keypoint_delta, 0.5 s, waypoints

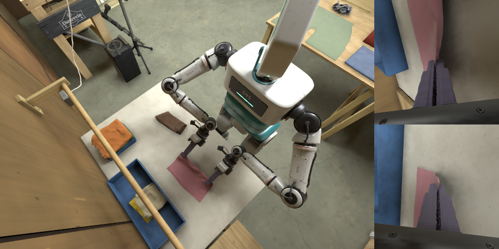R -61 1119 314, -59 62 -52, 47 79 40, 3. L 75 1117 155, -60 62 -51, 47 79 40, 2. Base. Camera 1152, -3 91 42, 100 4 0

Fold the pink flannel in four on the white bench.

R502500501493490495505511506 L502501501507511506494489494 B500500500
